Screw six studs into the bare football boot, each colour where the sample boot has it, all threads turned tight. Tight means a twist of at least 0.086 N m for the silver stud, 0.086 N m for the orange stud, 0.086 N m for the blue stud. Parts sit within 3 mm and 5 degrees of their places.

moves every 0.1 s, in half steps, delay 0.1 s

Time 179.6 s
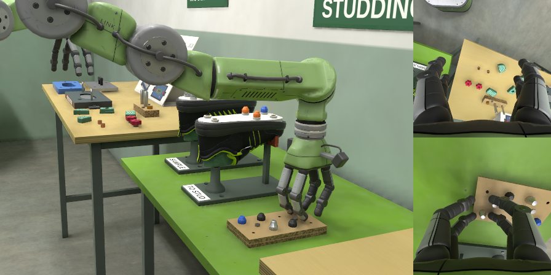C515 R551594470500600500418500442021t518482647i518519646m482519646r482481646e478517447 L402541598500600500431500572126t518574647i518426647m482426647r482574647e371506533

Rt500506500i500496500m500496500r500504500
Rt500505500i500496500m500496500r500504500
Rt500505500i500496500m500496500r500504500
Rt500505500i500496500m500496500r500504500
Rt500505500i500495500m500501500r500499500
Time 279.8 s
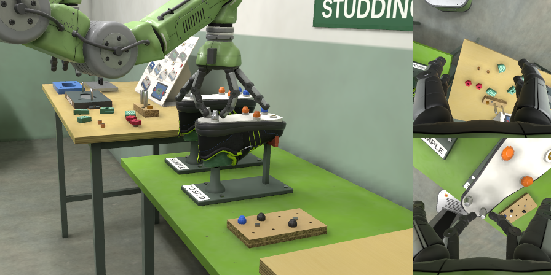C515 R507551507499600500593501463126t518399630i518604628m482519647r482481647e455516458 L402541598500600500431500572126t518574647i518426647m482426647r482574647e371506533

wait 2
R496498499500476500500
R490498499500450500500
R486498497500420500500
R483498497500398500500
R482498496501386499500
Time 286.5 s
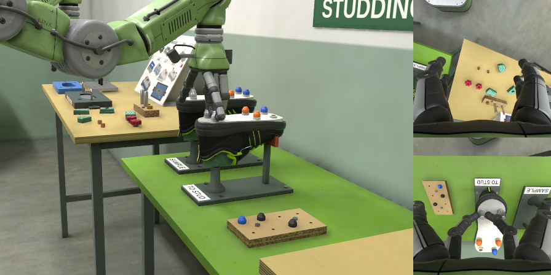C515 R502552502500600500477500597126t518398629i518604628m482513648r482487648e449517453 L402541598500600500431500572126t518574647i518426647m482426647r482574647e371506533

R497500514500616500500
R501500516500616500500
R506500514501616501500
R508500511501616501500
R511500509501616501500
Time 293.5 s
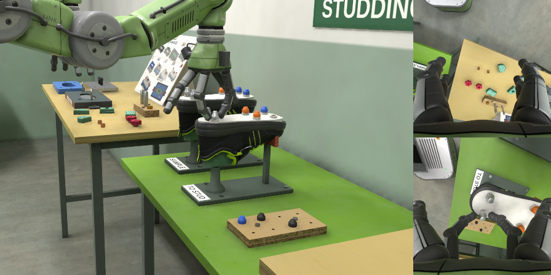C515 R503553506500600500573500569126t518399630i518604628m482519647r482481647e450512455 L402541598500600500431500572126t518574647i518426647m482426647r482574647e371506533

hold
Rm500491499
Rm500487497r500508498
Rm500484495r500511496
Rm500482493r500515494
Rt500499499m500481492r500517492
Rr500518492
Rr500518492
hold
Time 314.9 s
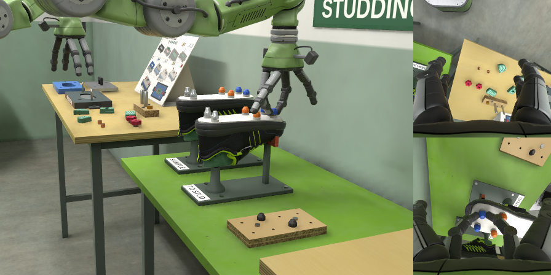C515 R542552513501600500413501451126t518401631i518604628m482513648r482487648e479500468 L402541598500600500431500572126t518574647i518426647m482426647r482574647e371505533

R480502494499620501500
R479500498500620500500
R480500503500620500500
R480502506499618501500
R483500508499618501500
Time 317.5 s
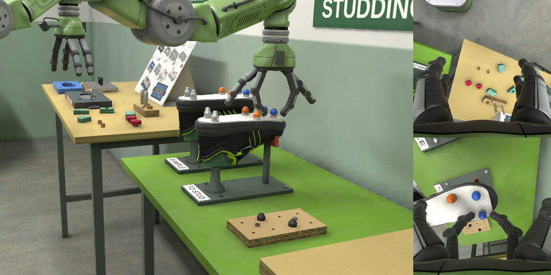C515 R539552521500600500599500515126t518401631i518604628m482524648r482477648e479503474 L402541598500600500431500572126t518574647i518426647m482426647r482574647e371505533

Rm500496499
Rm500497499
hold
hold
R494498497500476500500
R490498496500450500500
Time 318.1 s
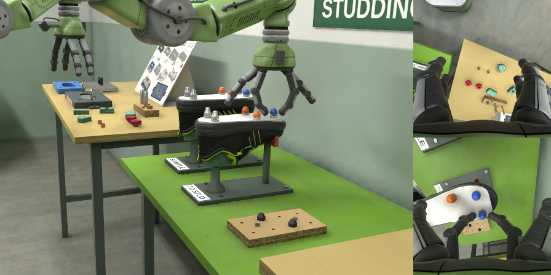C515 R539552521500600500598500521126t518401631i518604628m482520647r482480647e479503473 L402541598500600500431500572126t518574647i518426647m482426647r482574647e371505533

R486498491500418500500
R483498489500396500500
R485498487500384500500
R487498484500382500500
R492498480500382500500
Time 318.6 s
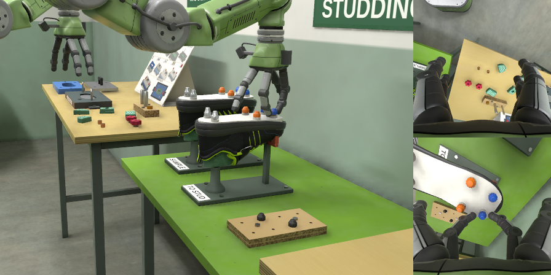C515 R536552519500600500545500589126t518401631i518604628m482520647r482480647e477507472 L402541598500600500431500572126t518574647i518426647m482426647r482574647e371505533

R496500479499380501500
R497500480499380501500
R500500480500382500500
R504498482500382500500
R509498483500380500500
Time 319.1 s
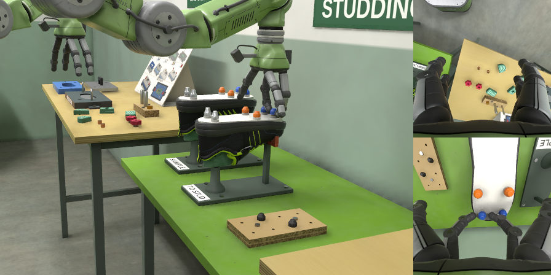C515 R536552514500600500445500584126t518401631i518604628m482520647r482480647e476507469 L402541598500600500431500572126t518574647i518426647m482426647r482574647e371505533

R513498487500380500500
R514498489500382500500
R516496493500382500500
R516498496501382499500
R517498500501380499500
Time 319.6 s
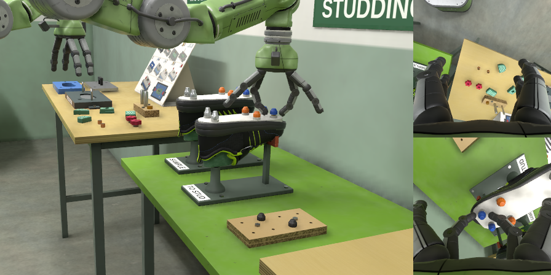C515 R540552512500600500400500493126t518401631i518604628m482520647r482480647e478503468 L402541598500600500431500572126t518574647i518426647m482426647r482574647e371505533

R514498503500380500500
R513496507500382500500
R510498510501382499500
R508500511501382499500
R506498514501382499500
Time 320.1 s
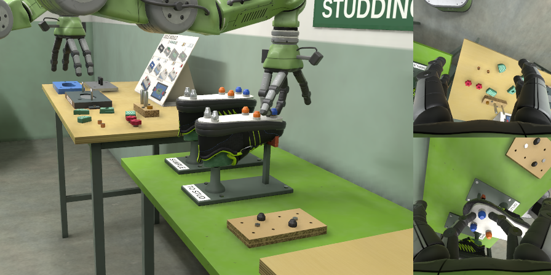C515 R544553515500600500457500410126t518401631i518604628m482520647r482480647e481496470 L402541598500600500431500572126t518574647i518426647m482426647r482574647e371505533

R501496516501382499500
R497496517501382499500
R493498516500382500500
R490498516500382500500
R487498513501382499500
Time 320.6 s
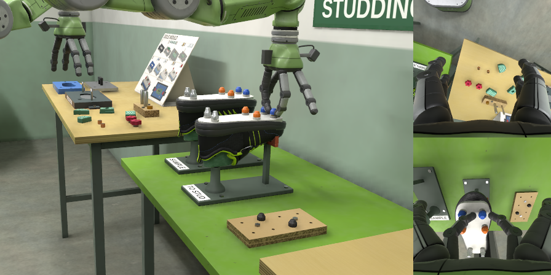C515 R543552519500600500557500418126t518401631i518604628m482520647r482480647e481490473 L402541598500600500431500572126t518574647i518426647m482426647r482574647e371505533

R486498508501384499500
R484500504500404500500
R487498501500430500500
R492500500500462500500
R496498499
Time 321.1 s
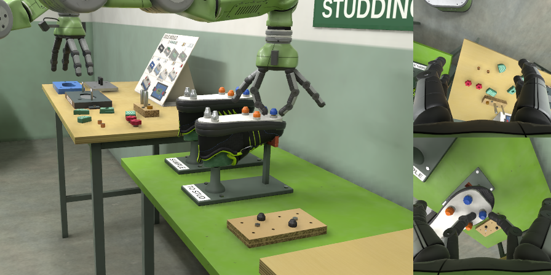C515 R541553521500600500597500478126t518401631i518604628m482520647r482480647e479489473 L402541598500600500431500572126t518574647i518426647m482426647r482574647e371505533

hold
hold
Rm500492500r500509499
Rm500490500r500510499
hold
Rm500491499r500506500
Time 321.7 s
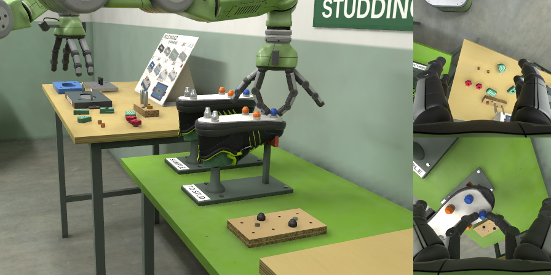C515 R541552521500600500598500478126t518401631i518604628m482515648r482486647e479488473 L402541598500600500431500572126t518574647i518426647m482426647r482574647e371505533

Rm500487497r500509499
Rm500485496r500513498
R497500497m500483494r500515496
Rm500481492r500518493
hold
hold
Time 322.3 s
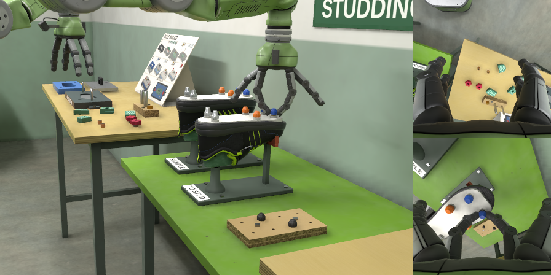C515 R541552521500600500598500478126t518401631i518604628m482514649r482487649e480488473 L402541598500600500431500572126t518574647i518426647m482426647r482574647e371505533

R501500496500524500500
R506500494500552500500
R509502492501584501500
R510500487500608500500
R510500484500620500500
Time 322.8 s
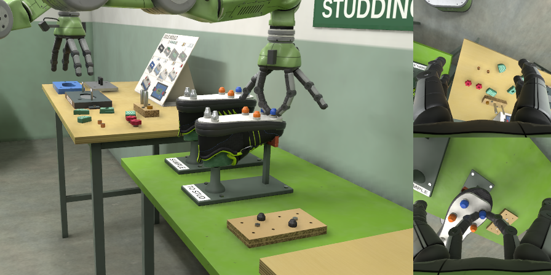C515 R543552520500600500573500431126t518401631i518604628m482514649r482487649e481490473 L402541598500600500431500572126t518574647i518426647m482426647r482574647e371505533

R507500482500624500500
R503500480500622500500
R499502479500622500500
R494500477500622500500
R490500479500622500500
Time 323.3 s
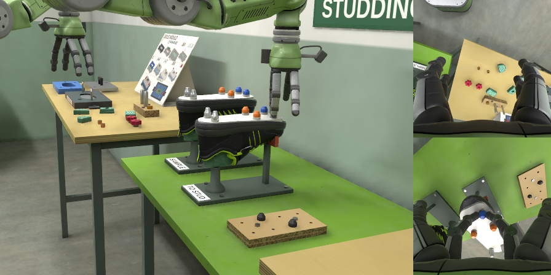C515 R544552516500600501473501404126t518401631i518604628m482513649r482487649e481495470 L402541598500600500431500572126t518574647i518426647m482426647r482574647e371505533

R487502482499624499500
R485500484499624499500
R482500487500622500500
R480502491499622501500
R479500496499622501500
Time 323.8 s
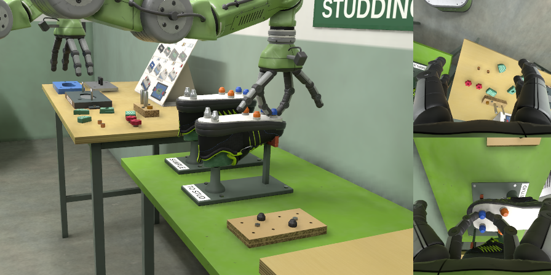C515 R541552512501600500402501480126t518401631i518604628m482513648r482487649e478503468 L402541598500600500431500572126t518574647i518426647m482426647r482574647e371505533

R479500498499622501500
R480502503500622500500
R482500507500622500500
R484500510500622500500
R487502513500624503500
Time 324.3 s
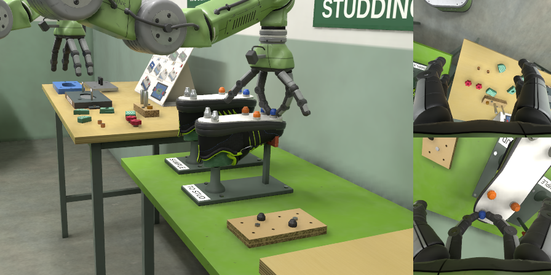C515 R536552514501600500437501577126t518401631i518604628m482513648r482487649e476507468 L402541598500600500431500572126t518574647i518426647m482426647r482574647e371505533

R490500516501622501500
R494500517500622500500
R499500516500622500500
R501500516501622501500
R506500514501622501500
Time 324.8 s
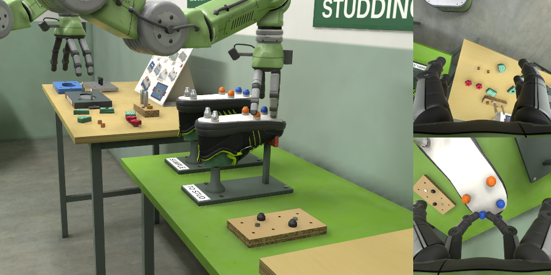C515 R536552518500600500539500592126t518401631i518604628m482513648r482487649e476507471 L402541598500600500431500572126t518574647i518426647m482426647r482574647e371505533

R508500511500624500500
R511502509500624500500
R514502506500618500500
R513500501501598501500
R508500500503572500500
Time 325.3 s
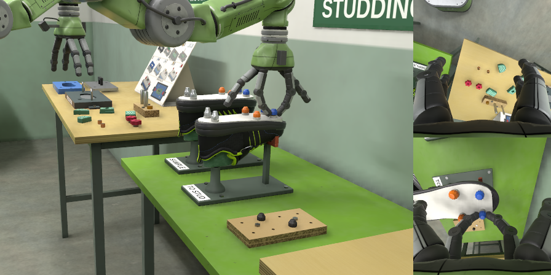C515 R539552521499600499599501514126t518401631i518604628m482514649r482487649e480503474 L402541598500600500431500572126t518574647i518426647m482426647r482574647e371505533

R503500497501540499500
R500500497
R497500497500502500500
R497500497
Rm500504500r500494500
Rm500507500r500489500
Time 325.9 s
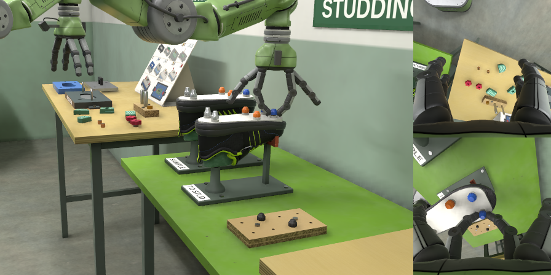C515 R540552521500600500600500496126t518401631i518604628m482514649r482487648e480502474 L402541598500600500431500572126t518574647i518426647m482426647r482574647e371505533

Rm500509500
Rm500507500
Rm500501499r500500499
Rm500498499r500503499
Rm500497499r500503499
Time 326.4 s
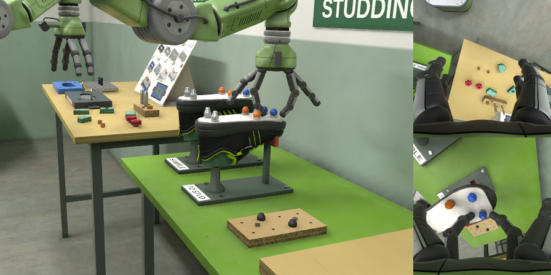C515 R540553521500600500600500496126t518401631i518604628m482521648r482479648e480503474 L402541598500600500431500572126t518574647i518426647m482426647r482574647e371505533

Rm500498499r500502499
Rm500499499
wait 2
R494498497500476500500
R489498497500448500500
R484498496500416500500
R482498490500392500500
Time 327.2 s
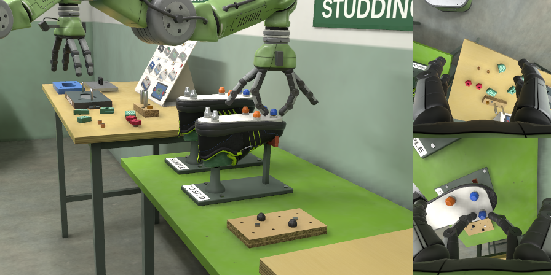C515 R539553521500600500598500520126t518401631i518604628m482519647r482481647e479504473 L402541598500600500431500572126t518574647i518426647m482426647r482574647e371505533

R485496487500380500500
R485498484500378500500
R487498482500378500500
R492500480500378500500
R496498479499378501500
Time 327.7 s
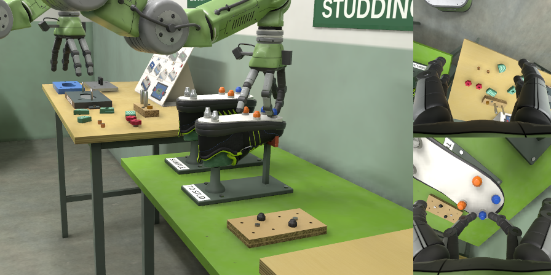C515 R535552518500600500531500595126t518401631i518604628m482519647r482481647e476508471 L402541598500600500431500572126t518574647i518426647m482426647r482574647e371505533

R500498480499376501500
R503498480500376500500
R507500482500378500500
R510498484500378500500
R513498487500376500500
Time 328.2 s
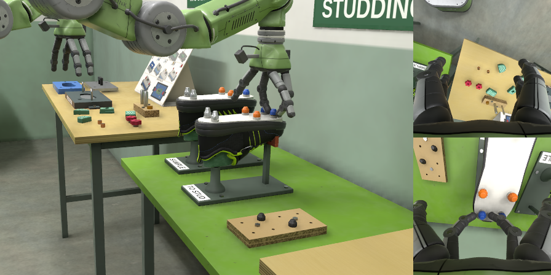C515 R536553514500600500430500571126t518401631i518604628m482519647r482481647e476506468 L402541598500600500431500572126t518574647i518426647m482426647r482574647e371505533

R516498490500376500500
R516498496500378500500
R517498500501378499500
R516498501501378499500
R513498504500378500500
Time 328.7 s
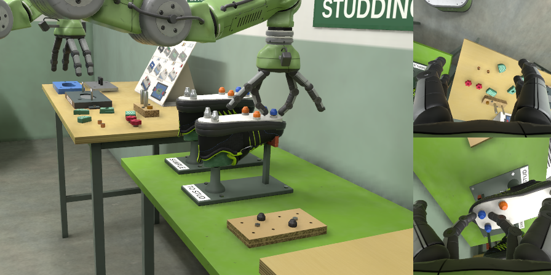C515 R541553513500600500405500470126t518401631i518604628m482519647r482481647e479501468 L402541598500600500431500572126t518574647i518426647m482426647r482574647e371505533

R514496509501378499500
R510496513501378499500
R506498514501378499500
R501498516501378499500
R500498517501378499500
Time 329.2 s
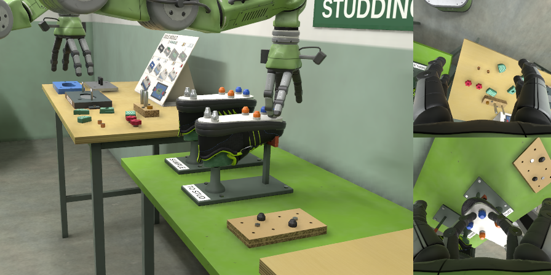C515 R544553516500600500482500402126t518401631i518604628m482519647r482481647e481494471 L402541598500600500431500572126t518574647i518426647m482426647r482574647e371505533

R494498517501378499500
R490498516500378500500
R486498511500378500500
R484498510501382499500
R484500504501402499500
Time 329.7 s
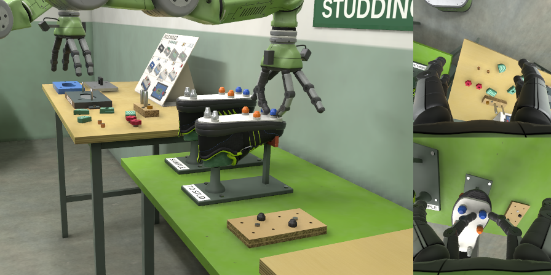C515 R542552520500600500578500438126t518401631i518604628m482519647r482481647e481490473 L402541598500600500431500572126t518574647i518426647m482426647r482574647e371505533

R489498503500428500500
R492498500500460500500
hold
R497500497500498500500
hold
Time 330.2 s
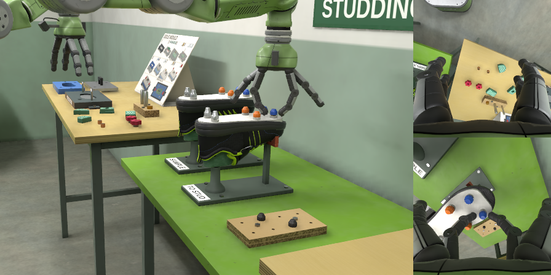C515 R540553521500600500597500478126t518401631i518604628m482519647r482481647e479489473 L402541598500600500431500572126t518574647i518426647m482426647r482574647e371505533

Rm500491500r500509500
Rr500510500
Rm500492500
Rm500491499r500506499
Rm500486497r500509497
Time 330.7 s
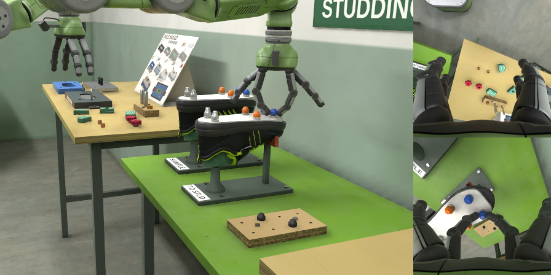C515 R541552521500600500597500478126t518401631i518604628m482514649r482486648e480489473 L402541598500600500431500572126t518574647i518426647m482426647r482574647e371505533

Rm500485496r500512496
Rm500483494r500515494
Rm500481492r500518493
Rr500518492
Rr500518492
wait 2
R500500497500524500500
R504500496500552500500
R509500492501586501500
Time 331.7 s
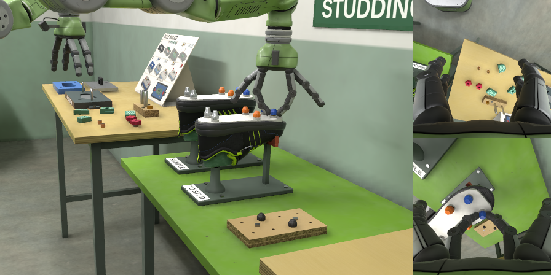C515 R541552521500600500595500468126t518401631i518604628m482514649r482487648e480489473 L402541598500600500431500572126t518574647i518426647m482426647r482574647e371505533

R510500487501608501500
R509498483500622500500
R506498480500624500500
R503500480500624500500
R499498479500624500500
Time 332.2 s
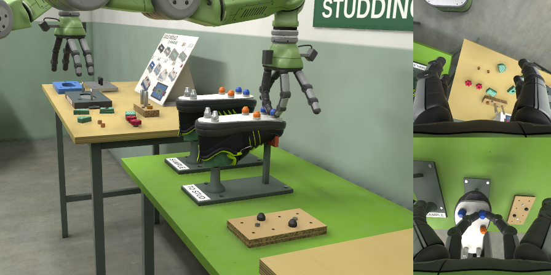C515 R544552518500600500527500404126t518401631i518604628m482513649r482487648e482493471 L402541598500600500431500572126t518574647i518426647m482426647r482574647e371505533

R493498479500624500500
R490500482500624500500
R486498483500624500500
R483498486500624500500
R480498489500624500500
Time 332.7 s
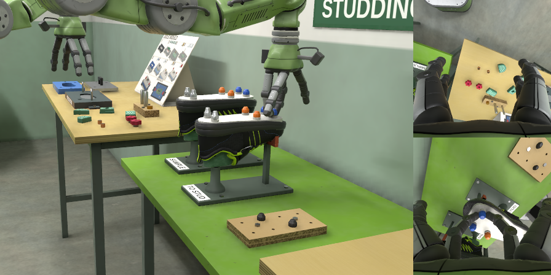C515 R543552513500600501427501432126t518401631i518604628m482513648r482486648e479500468 L402541598500600500431500572126t518574647i518426647m482426647r482574647e371505533

R480498491499624501500
R479498496499622501500
R479498498500622500500
R479498504500622500500
R482498507500622500500
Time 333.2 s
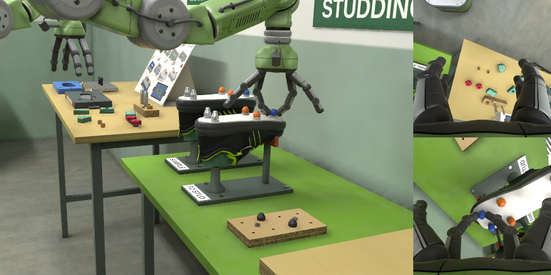C515 R538553512501600500406500533126t518401631i518604628m482513648r482486648e476506468 L402541598500600500431500572126t518574647i518426647m482426647r482574647e371505533

R484498510499622501500
R487498513500622500500
R490498516500622500500
R493498516500622500500
R499498516501622501500
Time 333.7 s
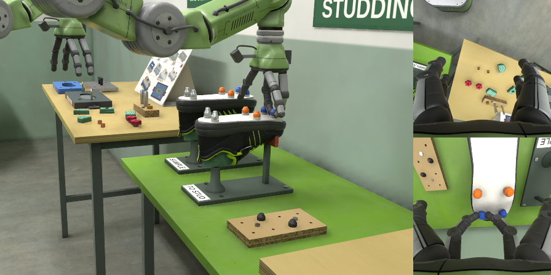C515 R535553516500600499485501599126t518401631i518604628m482513648r482486648e476508470 L402541598500600500431500572126t518574647i518426647m482426647r482574647e371505533

R501498516500624500500
R504498513500622500500
R508498511500622500500
R511498509501622499500
R511498506501620499500
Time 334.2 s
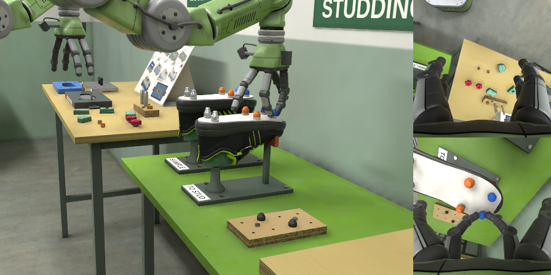C515 R537553520499600499581501559126t518401631i518604628m482513648r482487648e478505473 L402541598500600500431500572126t518574647i518426647m482426647r482574647e371505533

R510498501501600499500
R507498499500572500500
R503498497500540500500
hold
hold
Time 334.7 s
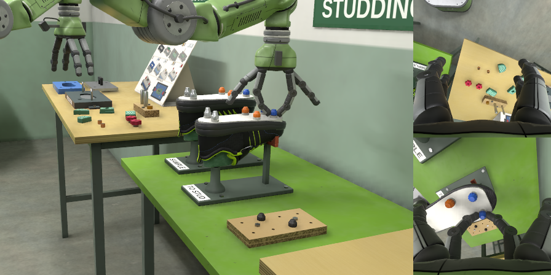C515 R540553521500600499600500497126t518401631i518604628m482514649r482487648e480503474 L402541598500600500431500572126t518574647i518426647m482426647r482574647e371505533

hold
Rm500506500r500492500
Rm500509500r500489500
Rm500511500r500490499
Rm500507500r500494500
Rm500500499r500501500
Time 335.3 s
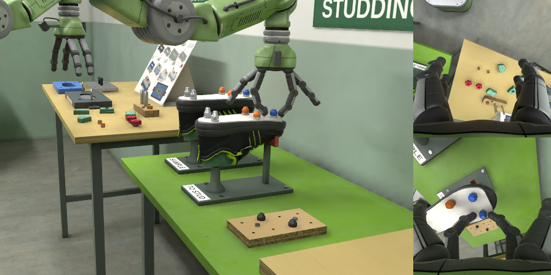C515 R539553521500600500600500497126t518401631i518604628m482522649r482478647e480503474 L402541598500600500431500572126t518574647i518426647m482426647r482574647e371505533

Rm500496499
Rm500496499r500503500
Rm500498499
hold
hold
R493498499500476500500
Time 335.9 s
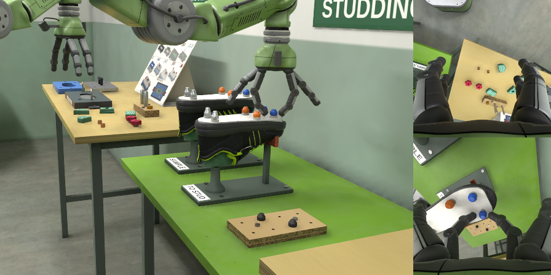C515 R540553521500600500600500497126t518401631i518604628m482520647r482481647e480503474 L402541598500600500431500572126t518574647i518426647m482426647r482574647e371505533

R490498499500450500500
R486498494500418500500
R483498491501396501500
R483496489501384501500
R485498484500382500500
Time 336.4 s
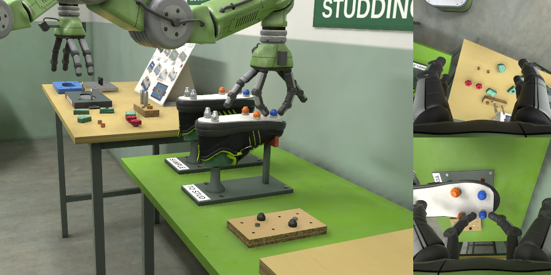C515 R537552521500600500583500556126t518401631i518604628m482520647r482481647e478505473 L402541598500600500431500572126t518574647i518426647m482426647r482574647e371505533

R487500482500382500500
R492498480500382500500
R494498480500382500500
R497498480500380500500
R503500480500380500500
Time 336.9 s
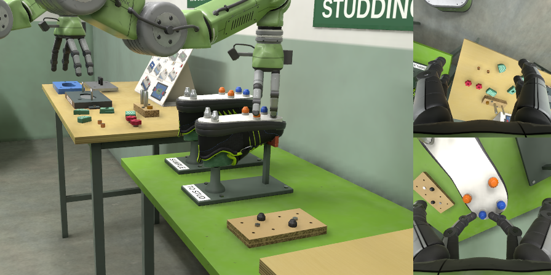C515 R535553516500600500493500600126t518401631i518604628m482520647r482481647e475508469 L402541598500600500431500572126t518574647i518426647m482426647r482574647e371505533

R507498482500382500500
R510498484499382499500
R511498486499382499500
R513498490500382500500
R516498493500382500500
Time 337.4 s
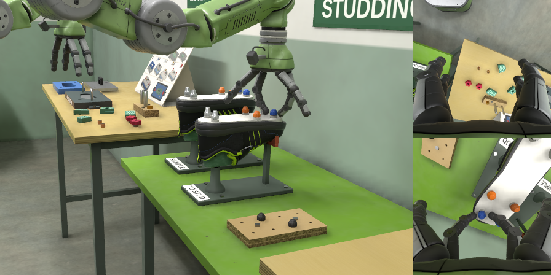C515 R538553513500600500410500543126t518401631i518604628m482520647r482481647e477505468 L402541598500600500431500572126t518574647i518426647m482426647r482574647e371505533

R517498497500382500500
R517498500500382500500
R514498503501382499500
R513498507501382499500
R510496510501382499500
